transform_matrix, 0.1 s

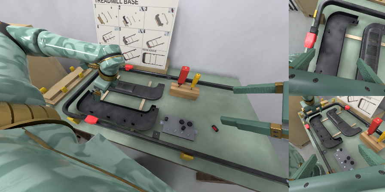R 393 -80 347, 16 76 -64, 99 -14 7, 110. L 317 379 206, -11 43 -90, 96 27 1, 110. Base. Head 32 50. Camera 145 41 554, 54 34 -77, 53 -85 0
right matrix: 0.038 0.987 0.156 0.393 0.638 -0.144 0.756 -0.080 0.769 0.071 -0.635 0.347; gripper: 0.110
left matrix: -0.242 0.964 -0.111 0.317 0.865 0.266 0.426 0.379 0.440 0.008 -0.898 0.206; gripper: 0.110
base: 0.000 0.000 0.000
head: 0.560 0.873

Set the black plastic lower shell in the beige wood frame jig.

right matrix: 0.037 0.987 0.156 0.393 0.638 -0.144 0.756 -0.080 0.769 0.071 -0.635 0.347
left matrix: -0.241 0.964 -0.111 0.320 0.865 0.265 0.427 0.377 0.441 0.007 -0.898 0.196
head: 0.558 0.873
